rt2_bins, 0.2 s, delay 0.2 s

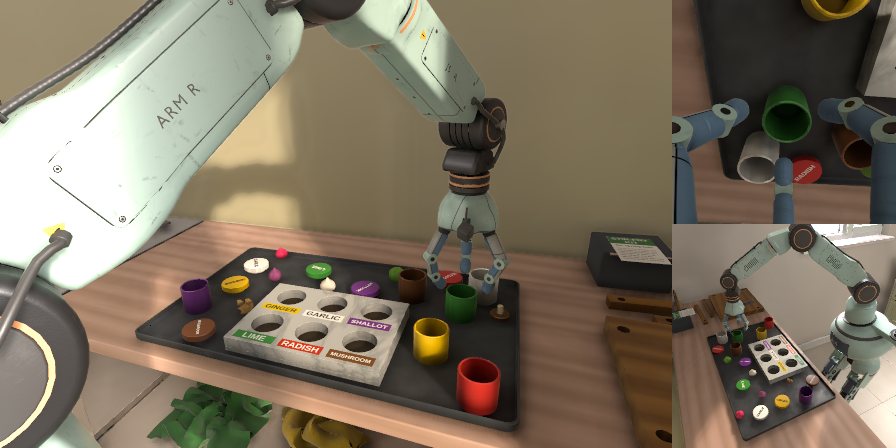R 526 -240 929, 0 -1 -100, 44 90 -1, 65, tips 0 -41 147, 35 20 147, -35 20 147. Base. Camera -128 -295 1267, 86 37 -35, 38 -92 -5

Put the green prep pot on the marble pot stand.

0 128 128 127 126 128 127 136 128 128 128 128 128 128 128 128 128 128 128 128
